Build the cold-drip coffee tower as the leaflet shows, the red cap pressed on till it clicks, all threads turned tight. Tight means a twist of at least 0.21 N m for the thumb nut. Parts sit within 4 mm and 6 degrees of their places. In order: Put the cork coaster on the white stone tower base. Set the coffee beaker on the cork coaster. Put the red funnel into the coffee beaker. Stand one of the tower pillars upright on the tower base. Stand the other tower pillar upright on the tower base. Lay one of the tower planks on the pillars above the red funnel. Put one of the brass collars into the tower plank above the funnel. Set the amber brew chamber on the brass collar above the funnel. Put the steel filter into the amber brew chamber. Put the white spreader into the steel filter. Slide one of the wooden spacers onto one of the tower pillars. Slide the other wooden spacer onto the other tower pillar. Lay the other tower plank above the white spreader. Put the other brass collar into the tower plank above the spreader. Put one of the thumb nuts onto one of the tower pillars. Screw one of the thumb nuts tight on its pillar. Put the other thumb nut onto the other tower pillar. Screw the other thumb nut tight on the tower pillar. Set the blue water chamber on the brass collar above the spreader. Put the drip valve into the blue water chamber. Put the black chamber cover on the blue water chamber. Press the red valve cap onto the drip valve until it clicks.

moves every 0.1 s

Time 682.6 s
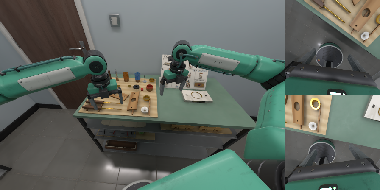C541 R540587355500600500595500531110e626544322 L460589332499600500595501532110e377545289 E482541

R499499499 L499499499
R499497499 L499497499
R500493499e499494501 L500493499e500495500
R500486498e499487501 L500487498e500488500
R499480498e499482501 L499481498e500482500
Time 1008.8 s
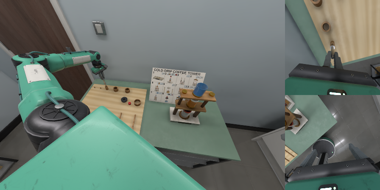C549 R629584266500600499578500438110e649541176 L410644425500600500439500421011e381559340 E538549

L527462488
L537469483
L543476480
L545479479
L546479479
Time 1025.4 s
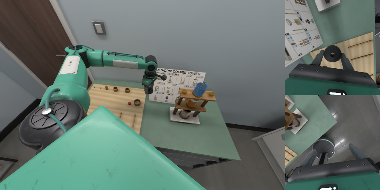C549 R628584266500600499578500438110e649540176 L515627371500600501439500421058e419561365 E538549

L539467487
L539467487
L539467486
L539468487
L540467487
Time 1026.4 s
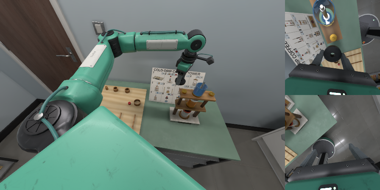C549 R628584266500600500578500438110e648541176 L557593357500600500439500421058e462548370 E538549

L540468487
L540470486e546483489
L542476486e545485487
L541484486e545489485
L533492489
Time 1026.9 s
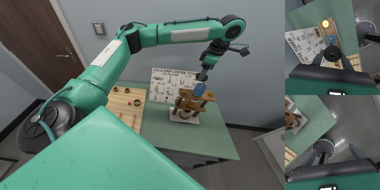C549 R628585266500600500578500438110e648541176 L580581350500600500439500421058e485540364 E538549

L522498493
L510500497
hold
hold
hold
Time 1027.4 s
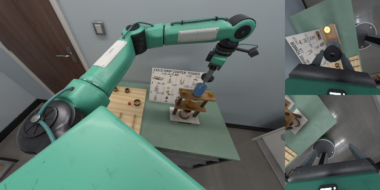C549 R628585266500600500578500438110e648541176 L584581349500600500439500421058e491540362 E538549

hold
hold
hold
L497499500
hold
hold
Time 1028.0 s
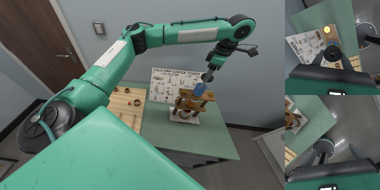C549 R628585266500600500578500438110e648541175 L584581349500600500439500421058e491540362 E538549

hold
L498500500
L498502500
L497504500500501501500
L497505499501501501500
L498505499
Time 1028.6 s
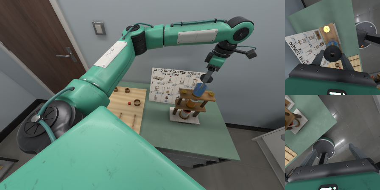C549 R628585266500600500578500438110e648541175 L584583349499600501438500421058e491541362 E538549

L498504500
L498504500
L498505500
L498505500
L498505500
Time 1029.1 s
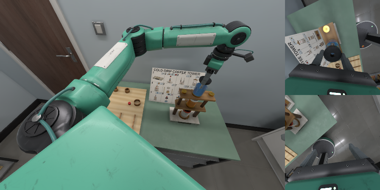C549 R628585266500600500578500438110e648541175 L583586349499600501438500421058e491542362 E538549

L498505499
L499505499
L499505500
L498505500
L498505500
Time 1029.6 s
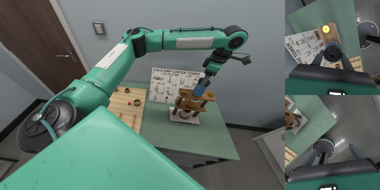C549 R628585266500600500578500438110e648541176 L583589349499600501438500421058e491544363 E538549

L498504500
L498504500
L498505499
L498505499
L499505500
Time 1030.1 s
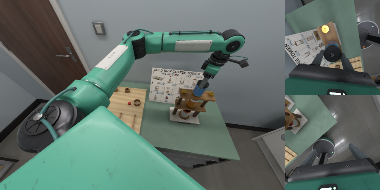C549 R628585266500600500578500438110e648541176 L583593349499600501438500421058e491546363 E538549

L499505500
L498505500
L498504500
hold
hold
